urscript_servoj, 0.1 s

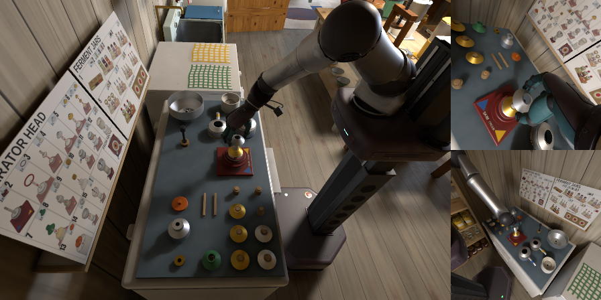R joints -30 59 -50 121 -60 -60 49, 485 -4 162, 1 1 -100, 87 48 1, 55, tips 15 12 124, 24 82 125, 6 81 126, -10 40 64, -21 39 58. Torso joints 883. Base. Camera 562 585 801, -4 -64 -77, -100 1 4
servoj([-0.5269, 1.0357, -0.8679, 2.1069, -1.0399, -1.0507, 0.8624])
rq_move(109)
set_thumb([0.015, 0.012, 0.124])
set_index([0.024, 0.082, 0.125])
set_middle([0.006, 0.081, 0.126])
set_ring([-0.010, 0.040, 0.064])
set_little([-0.021, 0.039, 0.058])
set_torso([0.883])
set_base([0.000, 0.000, 0.0000])

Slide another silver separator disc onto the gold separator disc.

servoj([-0.5134, 1.0573, -0.8562, 2.1008, -1.0136, -1.0595, 0.8389])
rq_move(115)
set_thumb([0.015, 0.013, 0.124])
set_index([0.024, 0.081, 0.125])
set_ring([-0.010, 0.041, 0.064])
set_little([-0.021, 0.039, 0.059])
set_base([0.000, 0.000, 0.0001])
